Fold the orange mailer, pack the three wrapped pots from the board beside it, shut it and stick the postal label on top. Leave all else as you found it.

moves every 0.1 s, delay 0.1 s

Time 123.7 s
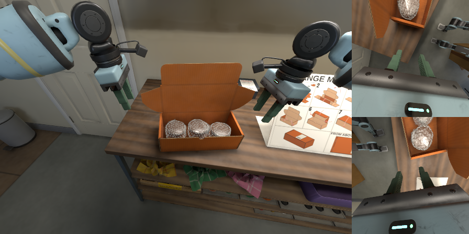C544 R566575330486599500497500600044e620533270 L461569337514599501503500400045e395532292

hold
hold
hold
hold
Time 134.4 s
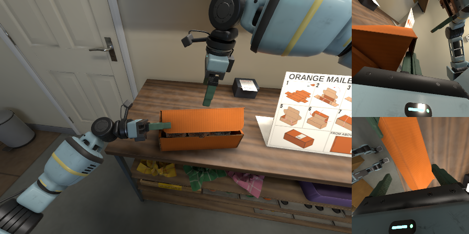C544 R517564343494600500509501600109e573519292 L494588331600497506503443418002e399605265

R477505500497490496500 L500500502
R489502500499495498500
hold
R500500500500500500500
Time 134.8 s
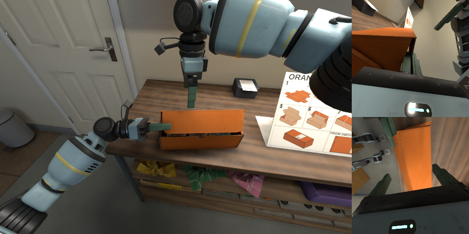C544 R508566344500600495496505600109e564520293 L494589332600497505503449414003e400606265

hold
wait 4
L501498500
hold
hold
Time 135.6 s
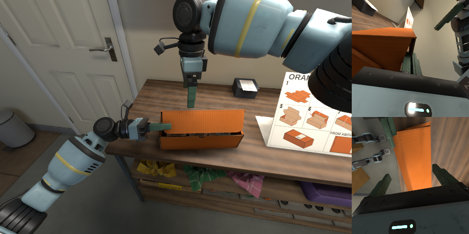C544 R508566344500600495496505600109e564520293 L494589332600497505503449414003e400605265

R501500500
L500499501
R500506500
R500517500
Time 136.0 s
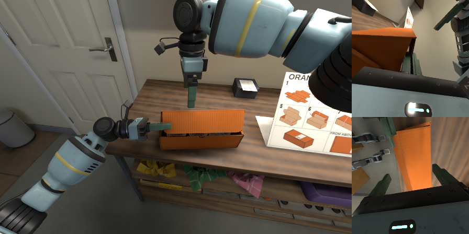C544 R508566344500600495496505600109e564520293 L494589332600497505503449414003e400605265

R500529500500501500495
R501537500e505515505
R501538500500501500500
R500535500500501500500
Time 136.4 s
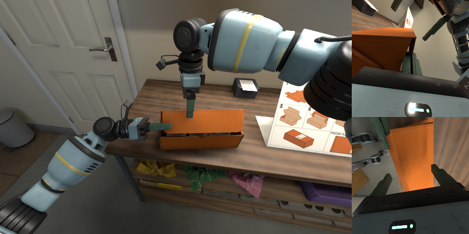C544 R508581344500600495497505600104e566527295 L494588332600497505503449414003e400605265

R500527499500501500482
R500515498
R501506498
hold
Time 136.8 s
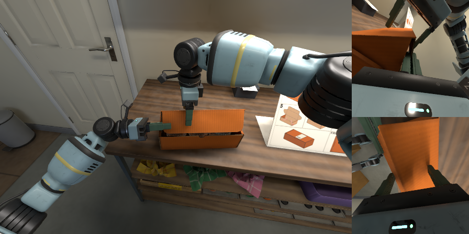C544 R508588343500600495498505600087e567531296 L494589332600497505503449414003e400606265

R500502500
hold
hold
L499496501503500500515
L494494502503501500500
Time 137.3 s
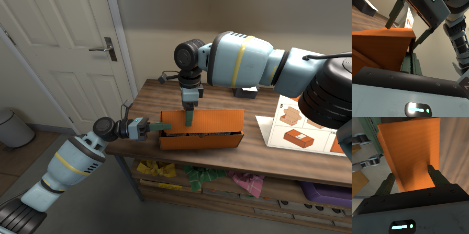C544 R508589343500600494498506600087e567531296 L494588332600497505503449414005e400605265

L482497501501501500500
L470499501499500500496
L465498506494498504500
L467497513487496508493
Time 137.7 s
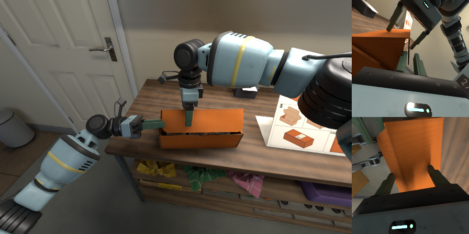C544 R508589343500600494498506600087e567531296 L485586333600498505503449414014e394603264

L477496520480494512500
L488498526474492515492
L494497531472491517500
L496499533471491517500
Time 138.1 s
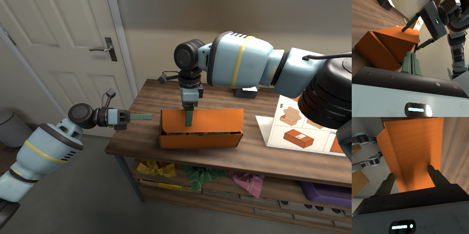C544 R508589343500600494498506600087e567531296 L477585340598516511519430431000e387593269

L500504537471491517500e512461537
L506509541472491517500e525462541
L508510541474491517500
L508511538476492516500
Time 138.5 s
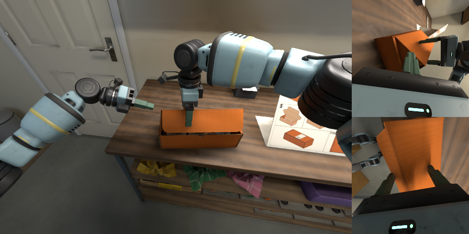C544 R508589343500600494498506600087e567531296 L477587358587547510548417473000e397574289

L515515531480493513500
L529526521485495509500
L537534511491497506500
L539535503
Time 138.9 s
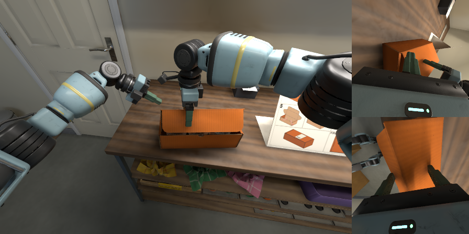C544 R508589343500600494498506600087e567531296 L486595370578563502563422500000e418567299

L530527496
L516515491
L505505491
hold
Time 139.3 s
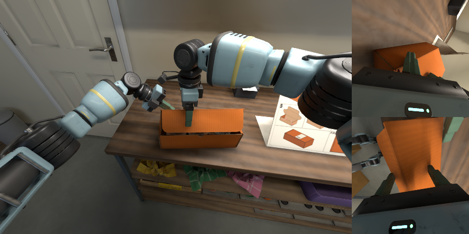C544 R508589343500600494498506600087e567531296 L496604369577564502564423501000e422570298

hold
hold
R499503505
R499506509501500500493
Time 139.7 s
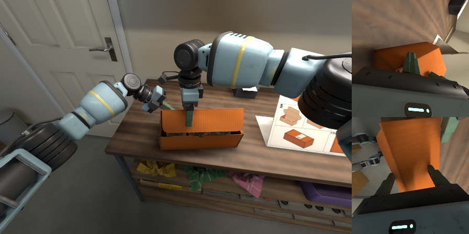C544 R508589343500600494498506600087e567531296 L496604368577564502564423501000e421571298

R499507510
R499507509503500500500
R499509505507500500500
R500510501512500500500e514494499
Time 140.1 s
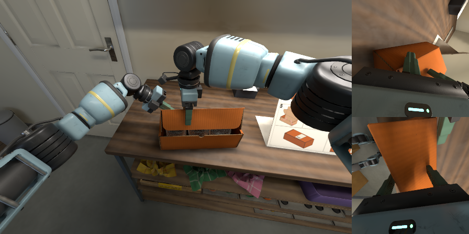C544 R508591346500600495498505600080e564533296 L496604368577564502564423501000e421571298

R501510499514500500500
R501511498515500501500
R501511498514500501500
R501510498511500500500
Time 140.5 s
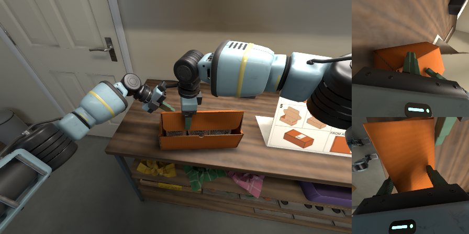C544 R508595346500599514498486599081e572531295 L496604368577564502564423501000e421571298

R501507499506500500500
R501504500502500500500
hold
hold
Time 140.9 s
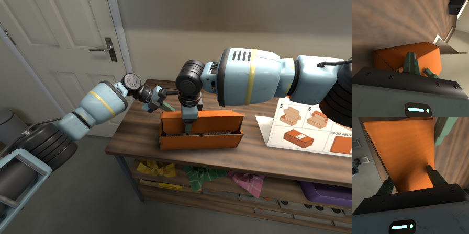C544 R508597345499597524498476597081e575530295 L496604368577564502564423501000e421571298

R501502498494500499508
R501502495488500499517
R501502494485500499500
R501500495485500500512
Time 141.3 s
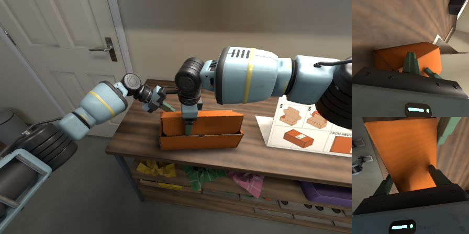C544 R508596344499599514498486599098e572532295 L496604368577564502564423501000e421571298

R501500492484500499500
R500500492484500499500e484505502
R500507491488500499500
R500514491492500500500
